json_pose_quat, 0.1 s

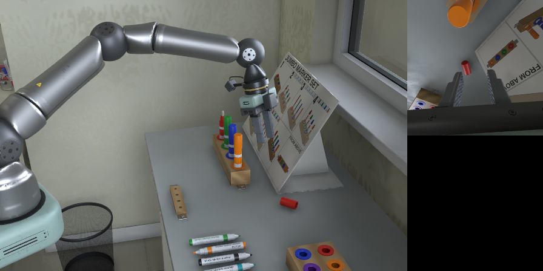R 648 -250 161, 0 -30 -95, 98 21 -6, 36. Base. Camera -210 -1051 763, 56 69 -46, 77 -64 -2
{"arm": {"position": [0.648, -0.250, 0.161], "rotation": [0.094, 0.618, 0.772, -0.117], "gripper": 0.036}, "base": [0.000, 0.000, 0.000]}

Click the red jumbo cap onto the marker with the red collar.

{"arm": {"position": [0.640, -0.303, 0.133], "rotation": [0.038, 0.609, 0.790, -0.059]}}
